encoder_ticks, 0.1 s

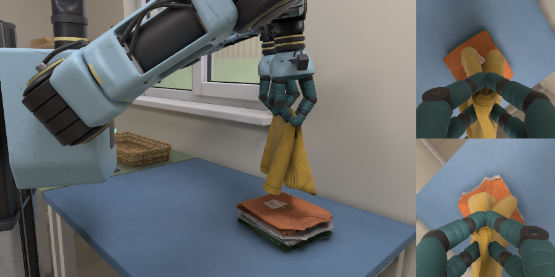R joints 127 30 -106 93 -65 89 73, 485 -105 294, 12 -2 -99, -96 25 -12, 0, tips 18 -5 131, 19 5 132, -19 9 130, -19 -10 130. L joints 110 15 -87 74 -79 98 46, 519 26 294, 12 -2 -99, 96 -25 12, 0, tips 19 5 131, 19 -4 132, -19 -10 130, -19 9 130. Torso joints 639. Base. Camera 123 -717 392, 27 94 -21, 96 -28 1
3488,2385,836,3102,1306,3059,2880,0,18,-5,131,19,5,132,-19,9,130,-19,-10,130,3299,2213,1055,2888,1150,3166,2574,0,19,5,131,19,-4,132,-19,-10,130,-19,9,130,639,0,0,2048

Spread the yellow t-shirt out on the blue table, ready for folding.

3515,2408,815,3157,1269,3038,2987,0,18,18,117,19,-30,107,-19,-20,111,-19,20,111,3293,2195,1056,2877,1112,3119,2492,0,19,-18,117,19,30,107,-19,19,112,-19,-21,111,639,0,0,2048
